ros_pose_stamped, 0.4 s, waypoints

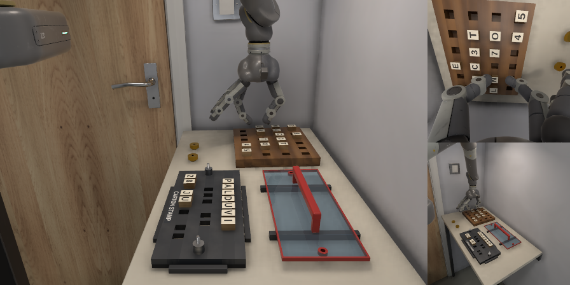R 601 259 88, -1 0 -100, -98 19 1, 27, tips 0 -26 175, 30 125 157, 0 24 178, -30 124 157. Camera 347 -590 354, 13 92 -36, 99 -16 -4
pose: {position: {x: 0.6010, y: 0.2586, z: 0.0880}, orientation: {x: 0.637, y: -0.771, z: -0.002, w: 0.004}}
gripper: {position: 0.0273}
thumb: {thumb_x: 0.0000, thumb_y: -0.0262, thumb_z: 0.1755}
index: {index_x: 0.0303, index_y: 0.1247, index_z: 0.1566}
middle: {middle_x: 0.0000, middle_y: 0.0244, middle_z: 0.1778}
ring: {ring_x: -0.0303, ring_y: 0.1241, ring_z: 0.1571}

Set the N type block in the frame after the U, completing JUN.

pose: {position: {x: 0.6179, y: 0.2795, z: 0.0693}, orientation: {x: 0.637, y: -0.771, z: 0.000, w: -0.001}}
gripper: {position: 0.0287}
thumb: {thumb_x: 0.0000, thumb_y: -0.0270, thumb_z: 0.1752}
index: {index_x: 0.0303, index_y: 0.1243, index_z: 0.1564}
middle: {middle_x: 0.0000, middle_y: 0.0253, middle_z: 0.1780}
ring: {ring_x: -0.0303, ring_y: 0.1246, ring_z: 0.1567}
